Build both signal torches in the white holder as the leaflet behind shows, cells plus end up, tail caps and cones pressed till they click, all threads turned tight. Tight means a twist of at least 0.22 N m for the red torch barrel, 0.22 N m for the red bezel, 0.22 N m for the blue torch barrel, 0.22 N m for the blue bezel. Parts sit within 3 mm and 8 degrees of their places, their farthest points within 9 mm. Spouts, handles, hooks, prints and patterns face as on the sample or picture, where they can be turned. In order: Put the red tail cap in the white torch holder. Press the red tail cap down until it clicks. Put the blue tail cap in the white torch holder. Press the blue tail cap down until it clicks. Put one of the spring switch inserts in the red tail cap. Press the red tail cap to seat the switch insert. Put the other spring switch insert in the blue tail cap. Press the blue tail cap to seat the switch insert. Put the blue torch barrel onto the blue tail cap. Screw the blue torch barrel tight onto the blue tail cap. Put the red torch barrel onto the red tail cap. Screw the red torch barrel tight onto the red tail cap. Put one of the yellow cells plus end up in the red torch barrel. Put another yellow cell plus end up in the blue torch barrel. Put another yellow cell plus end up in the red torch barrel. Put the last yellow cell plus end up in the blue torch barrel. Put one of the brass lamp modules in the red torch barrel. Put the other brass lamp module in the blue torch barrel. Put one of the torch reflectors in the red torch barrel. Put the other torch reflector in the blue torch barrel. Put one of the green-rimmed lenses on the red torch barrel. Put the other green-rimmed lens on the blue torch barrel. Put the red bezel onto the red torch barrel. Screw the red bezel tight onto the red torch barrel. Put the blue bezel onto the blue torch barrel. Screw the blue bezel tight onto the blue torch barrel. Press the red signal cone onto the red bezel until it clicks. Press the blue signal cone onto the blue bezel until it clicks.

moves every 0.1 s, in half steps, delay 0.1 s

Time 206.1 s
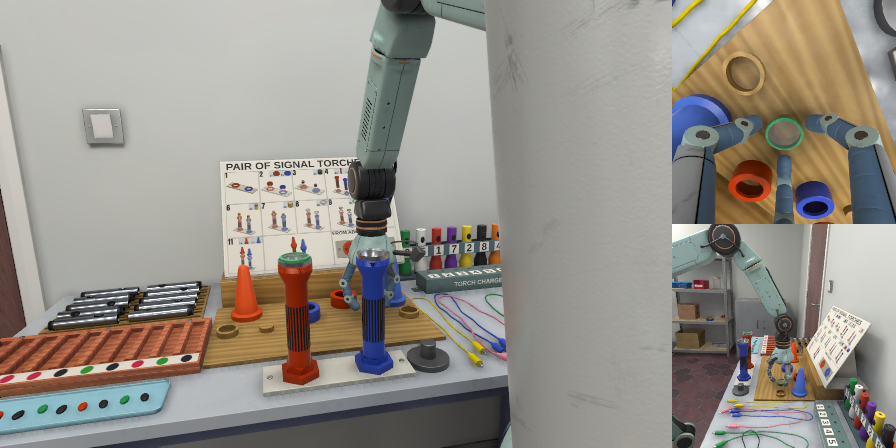C511 R517578438500600500420500440053t500465647i530517647m470518647e531446389

hold
hold
Rt500505500i495498500m504497500
hold
Rt500505500i495497500m504497500
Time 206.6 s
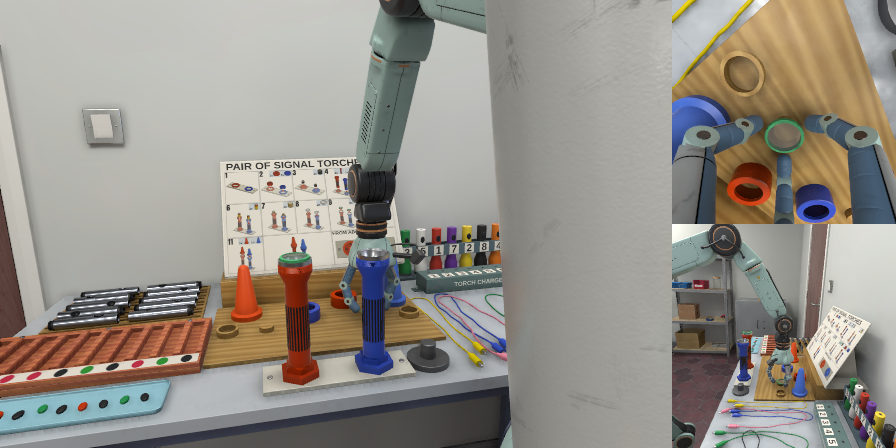C511 R517579438500600500420500440049t500467647i528516647m472517647e531446389

Rt500505500i495497500m504498500
Rt500505500i495497500m504498500
Rt500505500i495497500m504498500
Rt500503499i496498499m503498499
Rt500506497i492495496m507496497
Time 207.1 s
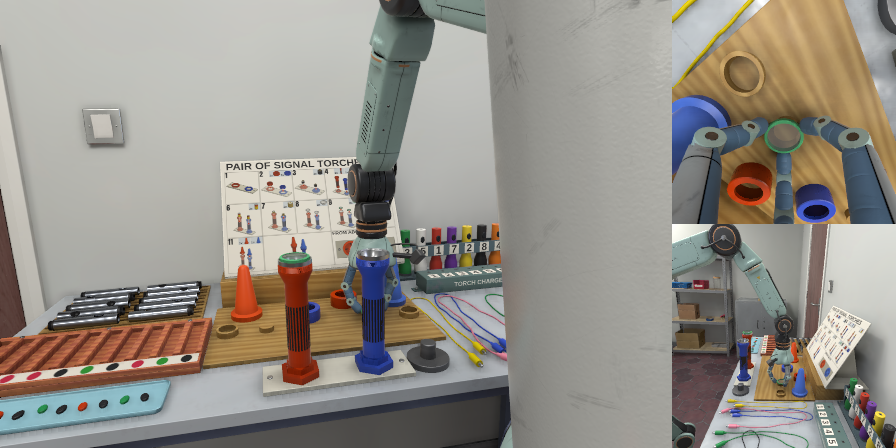C511 R517579438500600500420500440040t500472647i524514648m475514647e531446389

R500500500
R500486500m507496497
R499468498t500505498i494496497
R499442496
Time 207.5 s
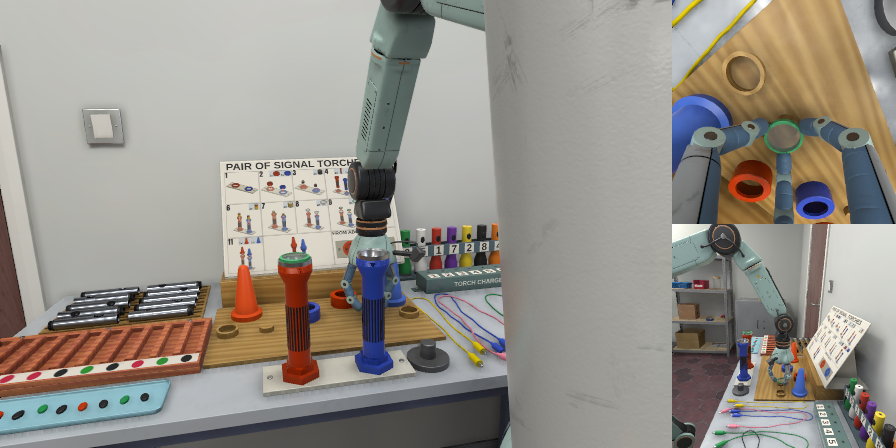C511 R517577438500600500420500440039t500473646i523514646m475514646e531445389

R499420490
R499406482
R498400471
R497404459
